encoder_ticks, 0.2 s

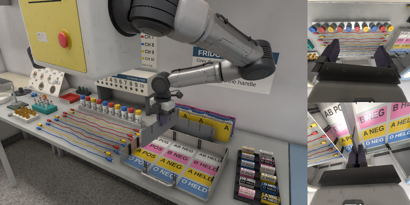R joints 65 29 -119 127 47 -75 -68, 259 -97 179, 0 0 -100, -3 -100 0, 4. L joints 10 56 -14 122 61 -102 32, 393 369 310, 6 -6 -100, -6 -100 5, 94. Torso joints 606. Base. Camera -354 -528 609, 72 56 -41, 61 -79 -1
2793,2381,699,3498,2581,1198,1272,4,2166,2681,1893,3439,2741,889,2412,94,606,0,0,2048

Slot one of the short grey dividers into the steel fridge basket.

2770,2364,665,3453,2544,1234,1212,0,2166,2680,1893,3439,2741,889,2412,94,606,0,0,2048
